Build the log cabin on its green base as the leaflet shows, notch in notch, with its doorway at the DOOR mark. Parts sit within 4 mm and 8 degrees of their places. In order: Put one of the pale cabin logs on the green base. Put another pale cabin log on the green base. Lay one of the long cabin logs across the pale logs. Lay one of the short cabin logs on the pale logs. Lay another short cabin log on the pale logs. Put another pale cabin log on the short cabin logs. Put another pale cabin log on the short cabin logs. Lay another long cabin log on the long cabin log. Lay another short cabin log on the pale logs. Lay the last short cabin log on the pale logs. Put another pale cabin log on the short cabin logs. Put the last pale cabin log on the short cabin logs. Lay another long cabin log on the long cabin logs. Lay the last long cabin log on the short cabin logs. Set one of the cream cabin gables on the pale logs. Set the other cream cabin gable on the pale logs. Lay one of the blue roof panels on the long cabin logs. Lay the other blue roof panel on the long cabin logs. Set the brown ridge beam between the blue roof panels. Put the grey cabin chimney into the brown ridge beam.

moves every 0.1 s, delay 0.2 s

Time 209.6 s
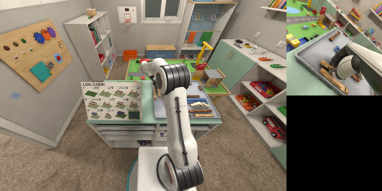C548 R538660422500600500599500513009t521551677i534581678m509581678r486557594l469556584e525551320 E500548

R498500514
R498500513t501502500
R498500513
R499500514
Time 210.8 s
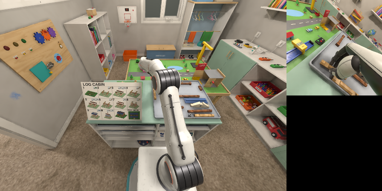C548 R536660436500600500599500513009t522551676i533581678m509581678r486557594l470556584e524562331 E500548

R501500498t500489500i501512500m499512500
Rt500488500i501512500m500513500
R501498497t499494500i500505500m501505500
Rm501499500
R501499497
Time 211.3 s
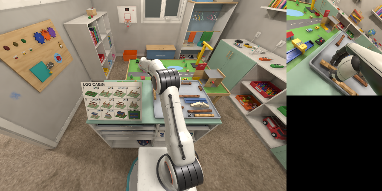C548 R536660436500600500599500513029t522542676i534592678m508593678r486557594l470556584e524562331 E500548

R501499497t500501500i500499500
hold
R501501498
R501506498
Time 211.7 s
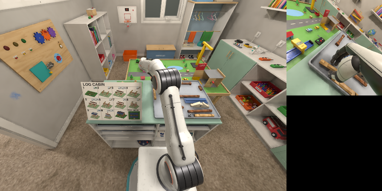C548 R536660435500600500599500513030t521541676i534592678m509592678r486557594l470556584e524561330 E500548

R501508498500501500500
hold
hold
hold
